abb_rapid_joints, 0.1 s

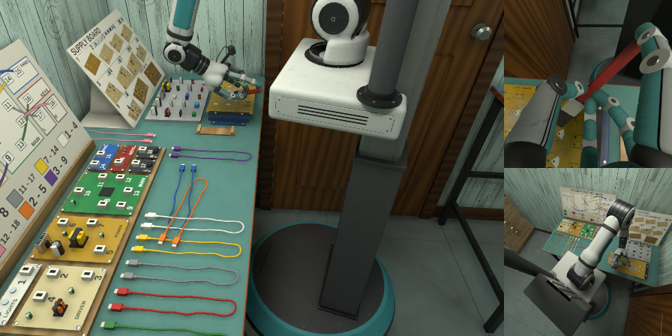R joints 7 51 109 -26 71 -41, 350 -139 885, -72 -33 -60, 26 67 -69, 10, tips 0 -14 145, 89 -29 145, 11 8 145, -3 11 145, -89 -29 145. Torso joints 742. Base. Camera -31 914 1461, 24 -74 -62, -95 -32 1
MoveAbsJ [6.8,50.6,109.0,-26.2,70.8,-41.2], vmax, fine, tool0;
g_MoveTo 9.6;
Set_thumb [0.0,-13.9,144.9];
Set_index [89.3,-29.2,144.6];
Set_middle [11.0,7.5,144.9];
Set_ring [-3.2,10.7,145.1];
Set_little [-89.2,-28.8,144.9];
Set_torso [741.6];
Set_base [0.0,0.0,0.0];

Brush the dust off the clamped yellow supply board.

MoveAbsJ [4.7,53.2,101.7,-24.0,75.5,-42.6], vmax, fine, tool0;
g_MoveTo 15.4;
Set_thumb [1.0,17.1,119.9];
Set_index [89.0,-29.0,144.8];
Set_middle [2.0,-19.5,124.9];
Set_ring [-6.1,-9.3,136.1];
Set_little [-89.8,-29.4,145.1];
